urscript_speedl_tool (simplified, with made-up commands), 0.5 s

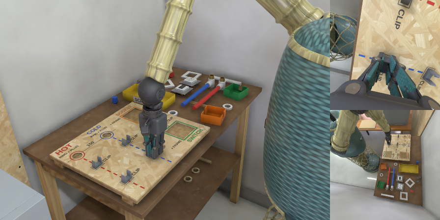R -57 679 897, -1 100 0, -82 -1 57, 15. Base. Camera 739, -2 50 87, 100 3 0

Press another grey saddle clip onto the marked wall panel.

speedl(in_tool([-0.002, 0.000, 0.000, 0.00, 0.00, 0.00]), a=5)
rq_move(190)
set_base([0.000, 0.000, 0.000])
